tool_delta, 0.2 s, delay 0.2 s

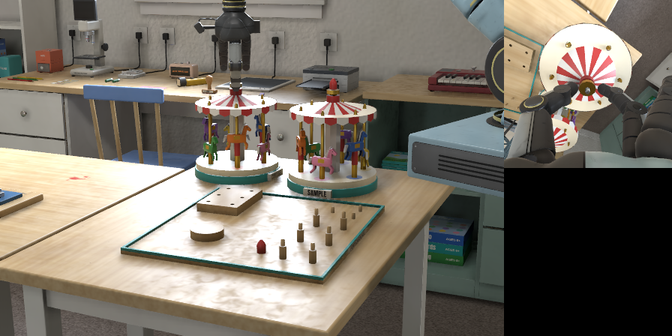R -47 321 2074, 0 100 4, -3 -4 100, 35, tips 0 -30 176, 30 125 157, 0 28 178, -30 124 157. Base. Camera 575, 0 26 97, 100 1 0

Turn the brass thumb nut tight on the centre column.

R500500501500502463490t500505500i500500500m500495499r500500500 B500500500
